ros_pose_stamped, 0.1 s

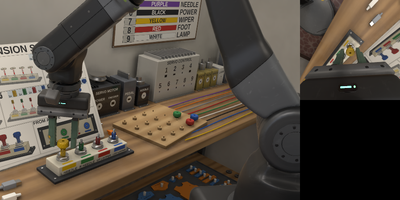R 338 390 82, 0 -1 -100, 24 97 -1, 37. Base. Camera -448 431 492, 90 -28 -34, -25 -96 11
pose: {position: {x: 0.3381, y: 0.3902, z: 0.0815}, orientation: {x: -0.120, y: -0.993, z: 0.003, w: 0.001}}
gripper: {position: 0.0367}
base: {forward: 0.0000, left: 0.0000, turn_left: 0.000}

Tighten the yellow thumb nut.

pose: {position: {x: 0.3386, y: 0.3899, z: 0.0809}, orientation: {x: 0.119, y: -0.993, z: -0.001, w: 0.000}}
base: {forward: 0.0001, left: -0.0001, turn_left: 0.000}
